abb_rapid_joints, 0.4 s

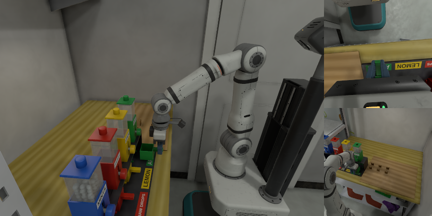R joints -16 1 122 0 58 16, 418 104 62, 0 0 -100, 0 100 0, 13. Torso joints 284. Base. Camera 376 688 549, 6 -90 -43, -100 -8 2
MoveAbsJ [-16.2,0.6,122.1,0.0,57.5,16.0], vmax, fine, tool0;
g_MoveTo 13.3;
Set_torso [283.5];
Set_base [0.0,0.0,0.0];

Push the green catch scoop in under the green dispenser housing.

MoveAbsJ [-15.6,2.3,121.6,0.0,56.3,15.5], vmax, fine, tool0;
g_MoveTo 8.4;
Set_base [-0.1,0.0,0.0];
